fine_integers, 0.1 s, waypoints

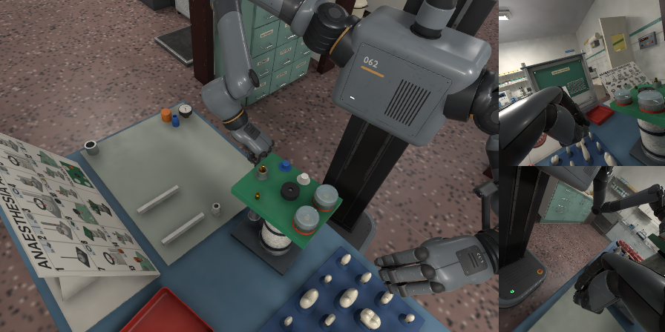R 364 -197 55, -1 4 -100, -17 98 4, 4, tips 17 35 123, 24 56 125, 6 56 125, -13 40 62. L 529 177 235, 23 -53 -82, -84 32 -44, 0, tips 15 -38 123, 24 -49 124, 6 -50 124, -13 -51 121. Base. Camera 849 101 723, -53 -35 -77, -62 78 7
36422,-19743,5468,2731,-31243,-622,379,1694,3533,12328,2425,5565,12506,560,5559,12494,-1321,4032,6190,52932,17740,23522,15401,-24741,9080,0,1539,-3828,12263,2362,-4882,12430,560,-5007,12400,-1296,-5148,12104,0,0,0

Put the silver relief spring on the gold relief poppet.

36365,-19724,7062,2741,-31217,-629,37,1776,4169,12106,2424,5148,12375,560,5247,12369,-1321,4132,5990,52949,17749,23578,15422,-24737,9083,0,1584,-4116,12241,2362,-5082,12430,560,-4992,12333,-1347,-5212,12105,-5,0,-9
